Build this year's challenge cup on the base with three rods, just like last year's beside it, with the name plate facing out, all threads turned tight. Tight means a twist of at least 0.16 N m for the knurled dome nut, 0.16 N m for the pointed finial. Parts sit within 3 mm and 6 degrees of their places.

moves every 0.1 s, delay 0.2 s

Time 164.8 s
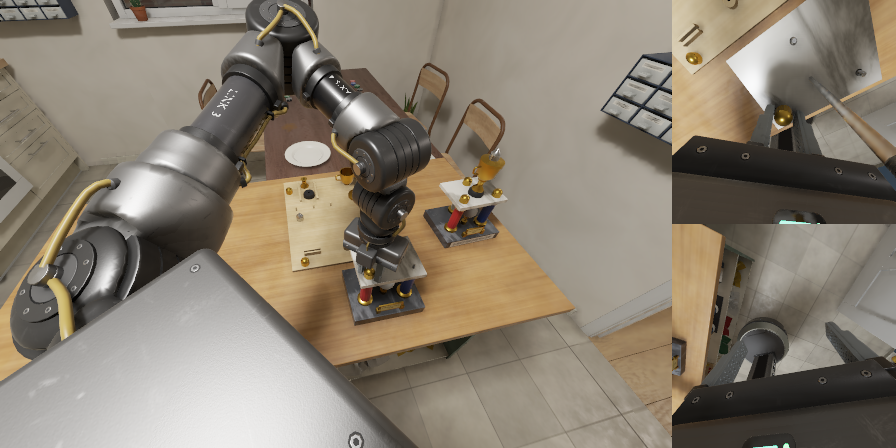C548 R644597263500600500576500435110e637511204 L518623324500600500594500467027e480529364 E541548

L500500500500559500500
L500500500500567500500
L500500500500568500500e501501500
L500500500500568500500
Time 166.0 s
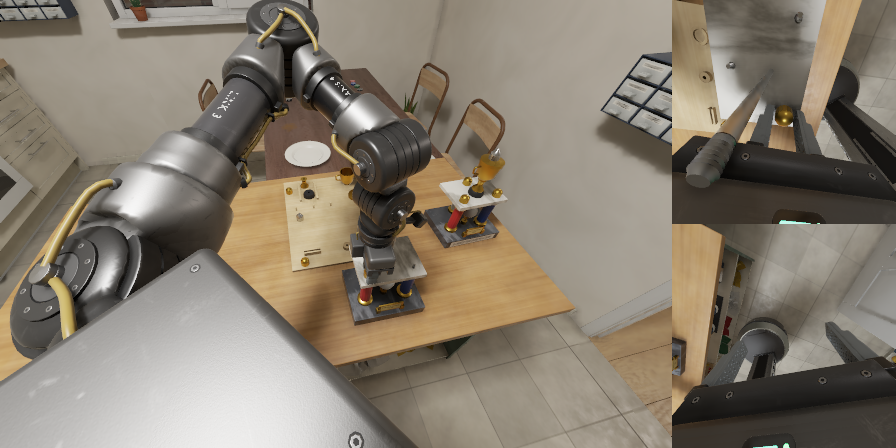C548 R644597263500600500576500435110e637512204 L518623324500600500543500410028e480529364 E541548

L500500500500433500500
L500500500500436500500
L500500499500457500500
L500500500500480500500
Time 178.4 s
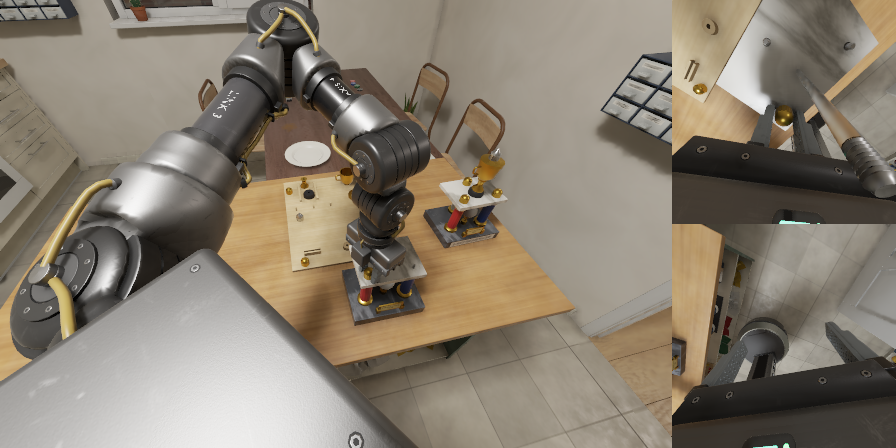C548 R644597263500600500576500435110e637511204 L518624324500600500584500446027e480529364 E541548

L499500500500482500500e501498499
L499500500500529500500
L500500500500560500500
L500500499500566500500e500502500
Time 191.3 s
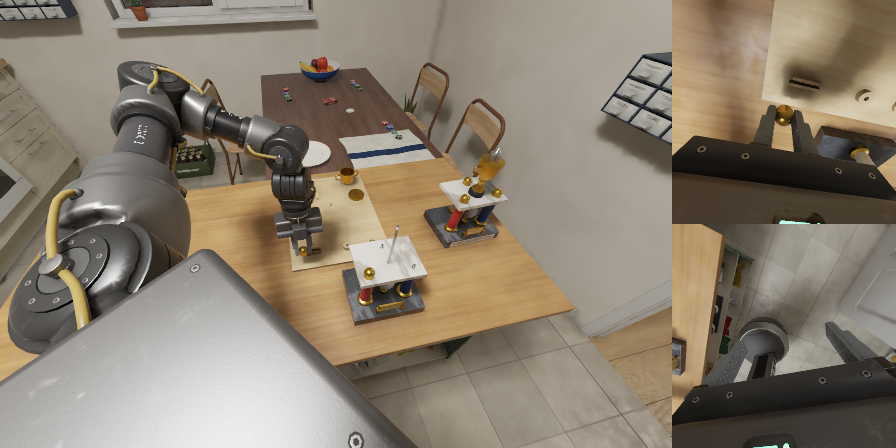C548 R644597263500600500576500435110e637511204 L478637354503599488598500520023e420545365 E541548

L539468491500480500500
L551476488500473500500
L561482486500469501500e557480511
L564484486499467500500e560481507
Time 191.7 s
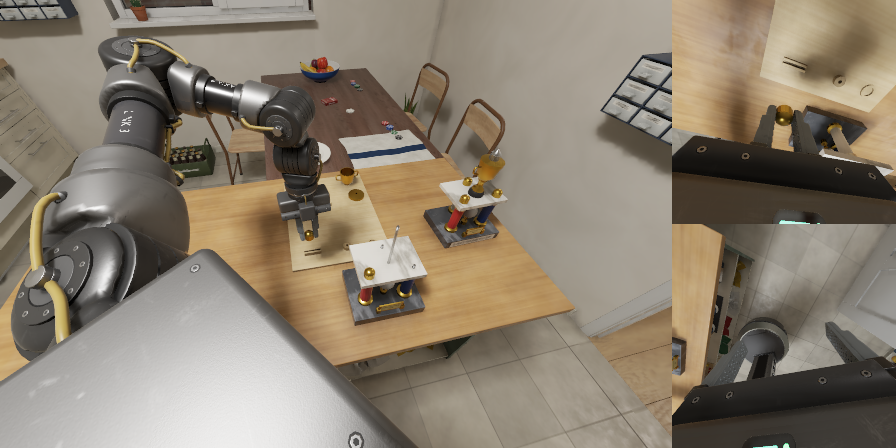C548 R645597263500600500576500435110e637512204 L488624351505599489593500537022e430537367 E541548

L565484486499467500500
L562486486500468499500
L553492488500472499500
L542500490500477499500
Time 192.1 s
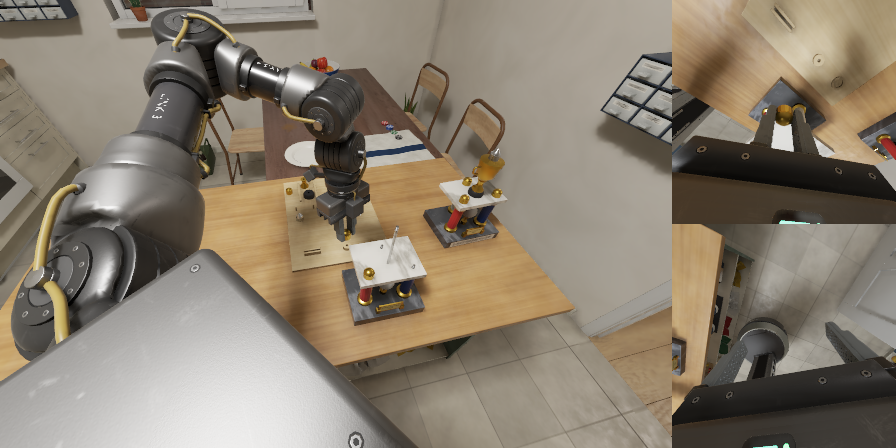C548 R644598263500600500576500435110e637512204 L515617345509599492565501576022e453531368 E541548

L526506494500485500500
L513509497500493500500
hold
hold
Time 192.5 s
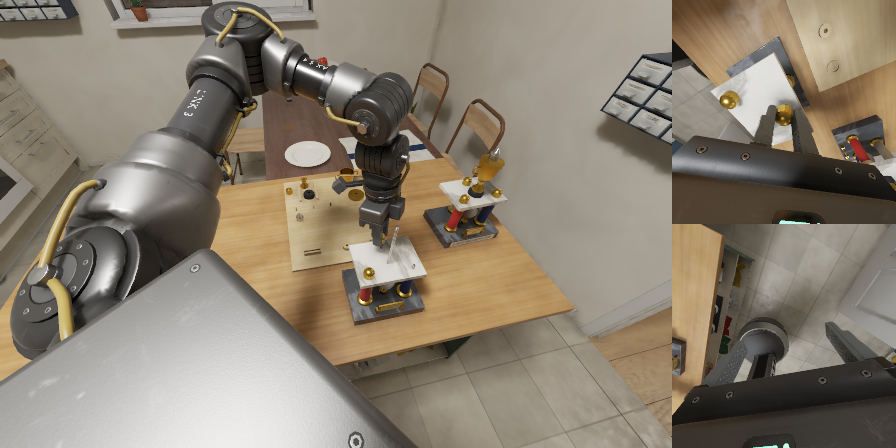C548 R644598263500600500576500435110e636512204 L527618343510599494546500589022e466531368 E541548

L499500500
hold
hold
hold
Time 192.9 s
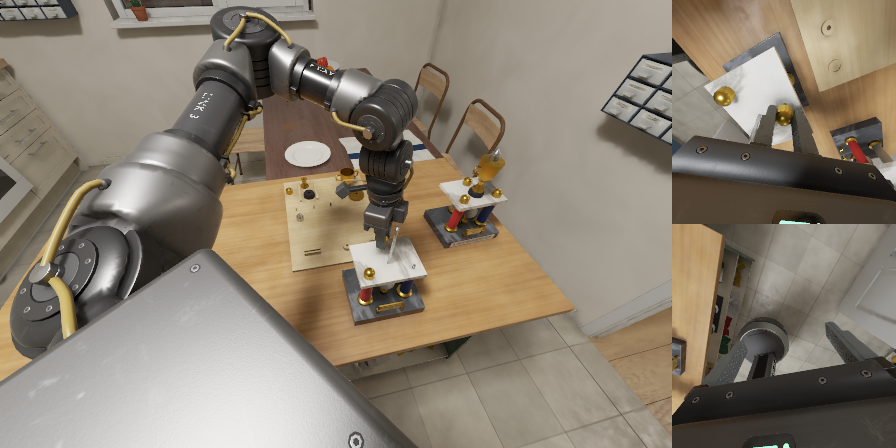C548 R644597263500600500576500435110e637512204 L527619343511599494546500589023e466532368 E541548

L500502500
L500504501
L500505500
L500505500
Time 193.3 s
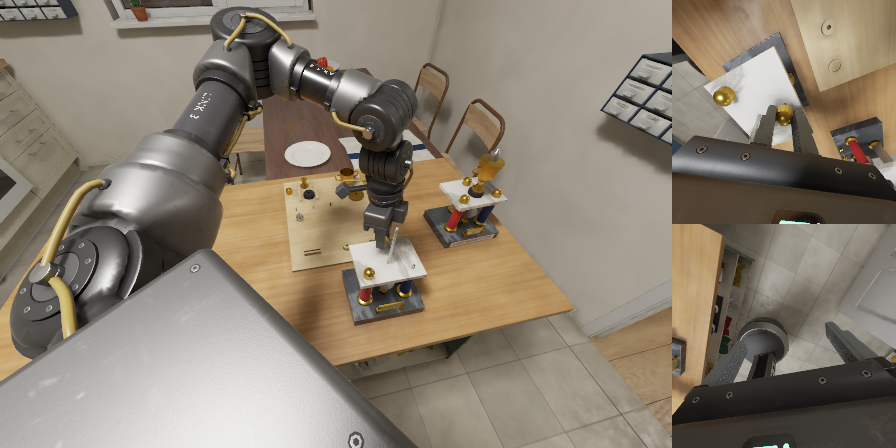C548 R644597263500600500576500435110e637512204 L527620343511599494546500589023e466533368 E541548

L500506500
L500506500
L500505500
L500503500
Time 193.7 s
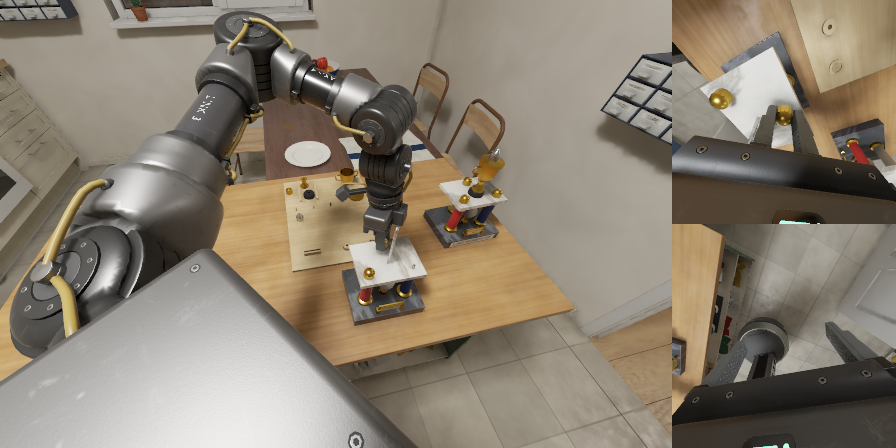C548 R644597263500600500576500435110e637512204 L527622343511599494546500589022e466534368 E541548

hold
hold
L500501500500524500500e502496499
L500501500500549500500
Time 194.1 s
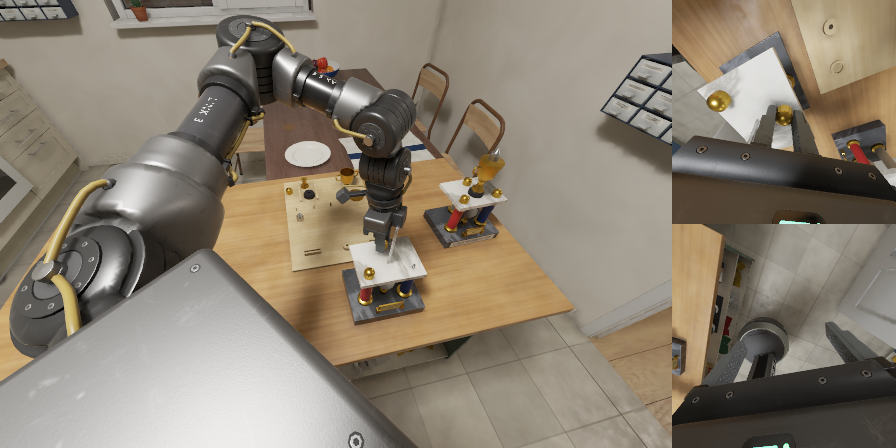C548 R644597263500600500576500435110e637512204 L527623343511599494546500589022e467535369 E541548

L500501500500565500500
L500501500500568500500e514492496
L500501500500568499500
L500501500500568499504
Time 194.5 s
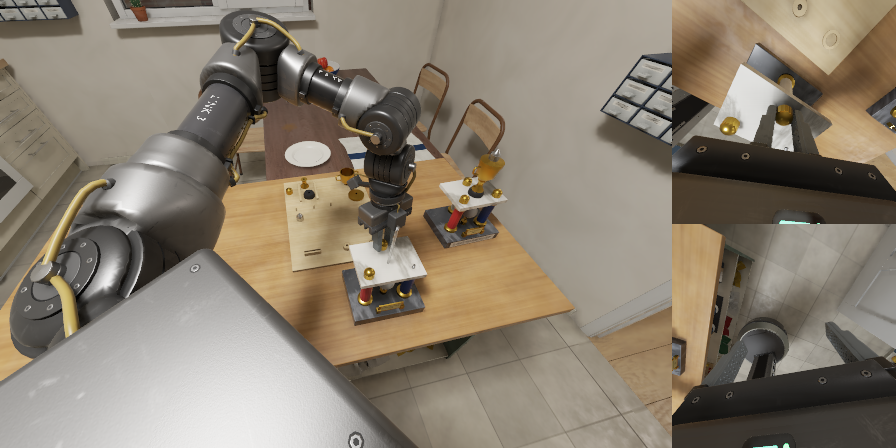C548 R644597263500600500576500435110e637512204 L527623343503599488597500524022e470532368 E541548

L500501500500568500500e522489492
L500501500500560500510
L500501500500517500505
L500499500500470499500e489504504
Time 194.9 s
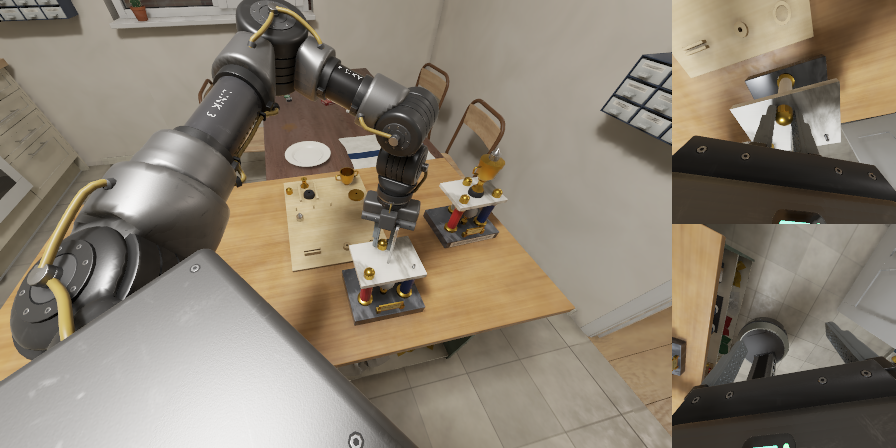C548 R644597263500600500576500435110e636511204 L527623343493599490584501446032e478528365 E541548

L499499501500441499500
L498500501500433500500
L499501500500433500500e481510506
L501500499500433500500
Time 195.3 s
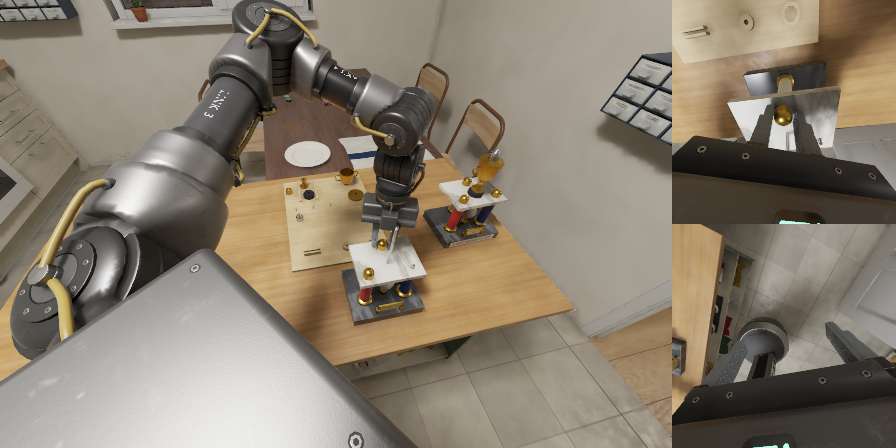C548 R645597263500600500576500435110e637512204 L527623343502599488599500516028e472531367 E541548

L501499499500433500500
L500499500500441500489
L499500500500482500500e498500500
L500500500500529500500
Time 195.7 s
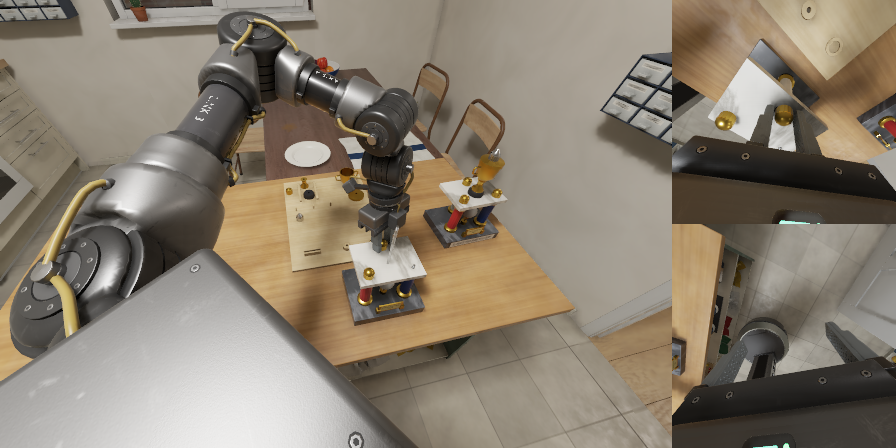C548 R644598263500600500576500435110e637512204 L527623343510599493556500583023e466534369 E541548

L500500500500559500500
L500500500500568500500e514492496
L500500500500568500500
L500500500500568500500
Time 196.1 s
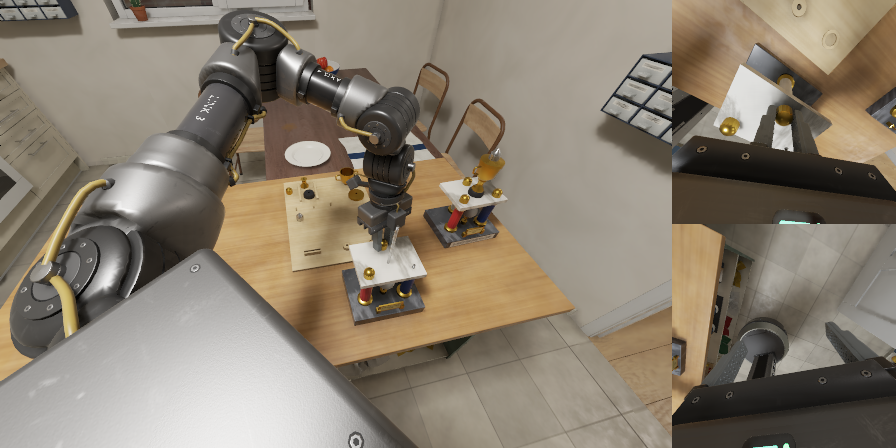C548 R644597263500600500576500435110e637512204 L527623343503599488597500524022e469533368 E541548

L500500500500568500500e522488492
L500500500501560500510
L500500500501518500505
L500500500500470500500
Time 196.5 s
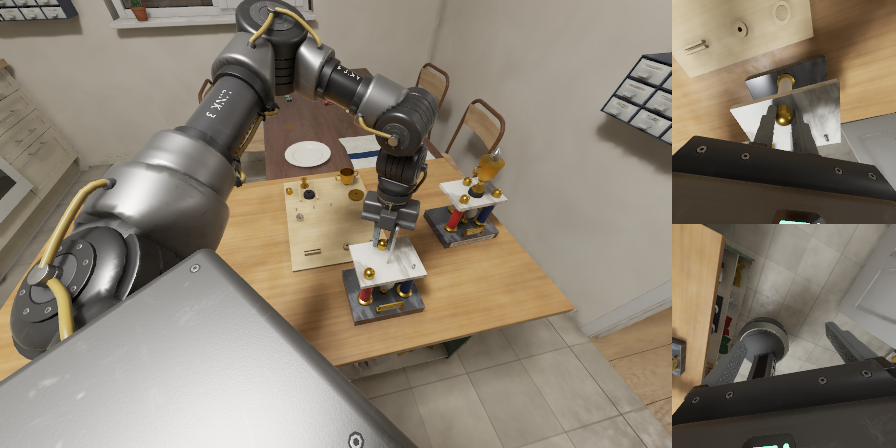C548 R644597263500600500576500435110e637512204 L527623343493599490584500445023e478528365 E541548

L499500500500440500500e479510508
L499501501500433500500
L499500500500433500500
L500500500500433500500e483508505
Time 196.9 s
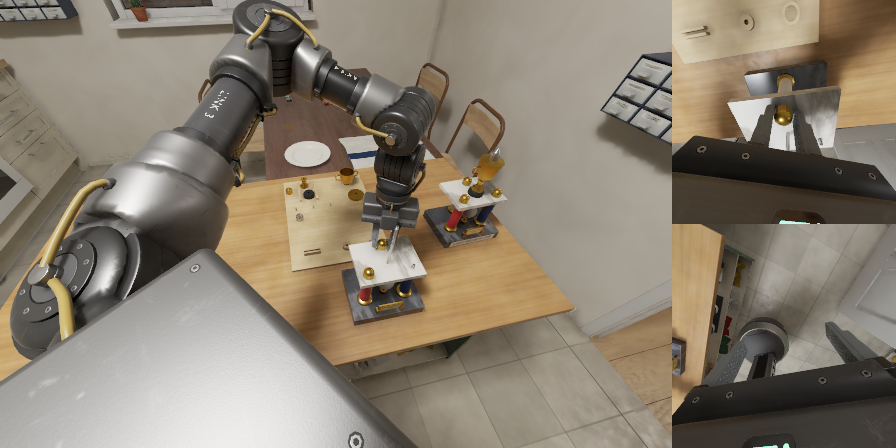C548 R644597263500600500576500435110e637511204 L527623343500599488600500505027e473531366 E541548

L501499500500432500500
L501500500500440500490
L500500499500482500500
L499500500500529500500e503496499
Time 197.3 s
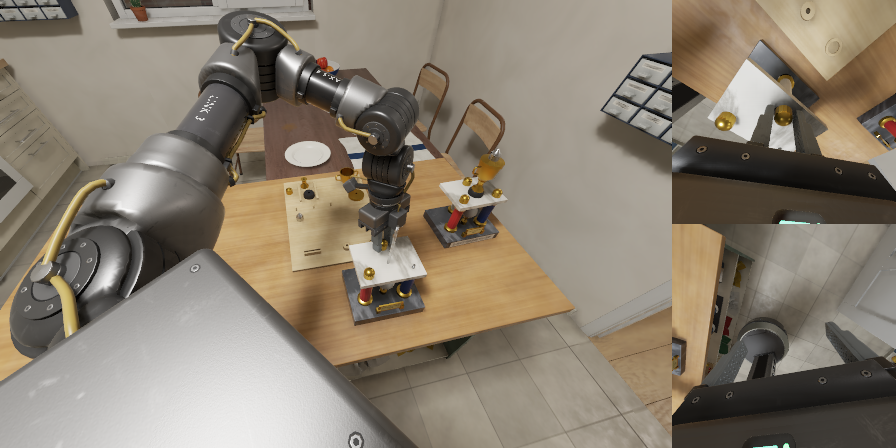C548 R644597263500600500576500435110e637512204 L527623343509599493561500579027e467534368 E541548

L500500500500559500500
L500500500500567500500
L500500500500568500500e519491494
L500500500500568500500
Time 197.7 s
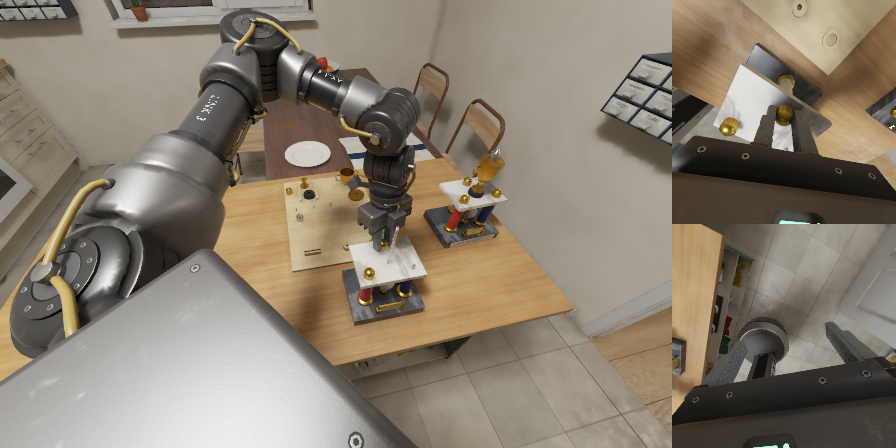C548 R644598263500600500576500435110e637512204 L527623343504599489593500536022e469533368 E541548

L500500500500568500500e523486491
L500500500500559500510
L500500500500517500505
L500500500500471499500
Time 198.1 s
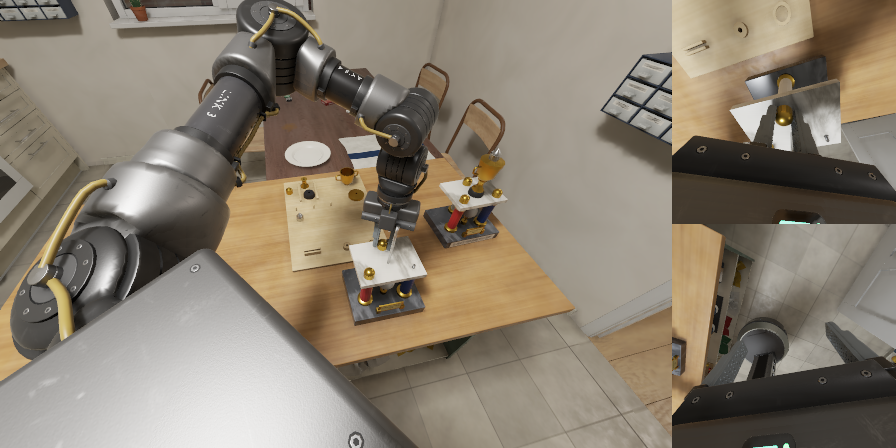C548 R644597263500600500576500435110e637512204 L527623343493599489587501451022e478528365 E541548

L499500501500441499500e478510508
L499500501500433500500
L499500500500432500500
L500500499500433500500e483508505
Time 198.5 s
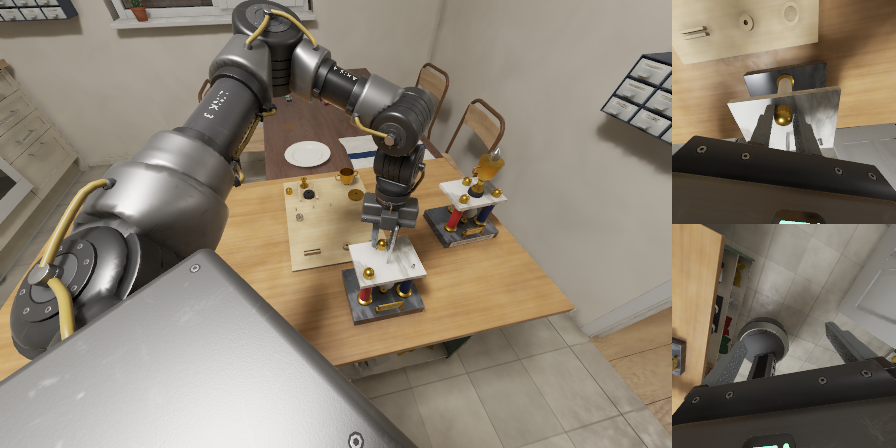C548 R645597263500600500576500435110e637512204 L527623343502599488599500516027e472531366 E541548

L501500499500432500500
L501500500500441500490
L500500500499482500500
L500500500500529500500e503496499
